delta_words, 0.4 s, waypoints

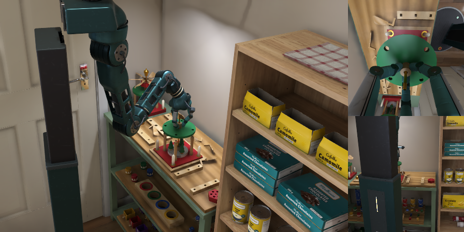R 61 997 1679, 1 100 5, -100 1 -7, 17, tips 0 -17 153, 14 8 152, -14 8 153. Base. Camera 1193, 2 50 87, 100 -4 0

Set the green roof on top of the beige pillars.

R down 29 tipaway 0 close 14t500517491i482488489m520486487 B500500500
